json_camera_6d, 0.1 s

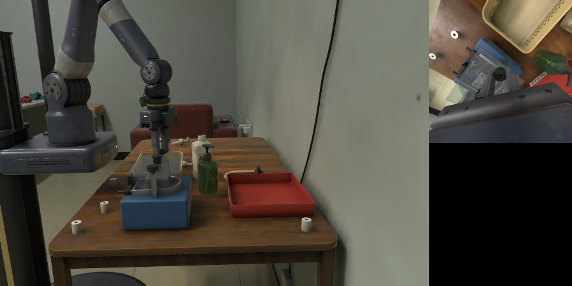R -158 20 994, 2 97 23, 55 -20 81, 26. Base. Camera 414, -2 -97 -23
{"arm": {"position": [-0.158, 0.020, 0.994], "rotation": [-0.838, -0.111, 0.535, 0.546, -0.199, 0.814], "gripper": 0.026}, "base": [0.000, 0.000, 0.000]}

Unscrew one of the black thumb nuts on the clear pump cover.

{"arm": {"position": [-0.157, 0.017, 0.993], "rotation": [-0.837, -0.111, 0.535, 0.546, -0.199, 0.814], "gripper": 0.000}, "base": [0.000, 0.000, 0.000]}
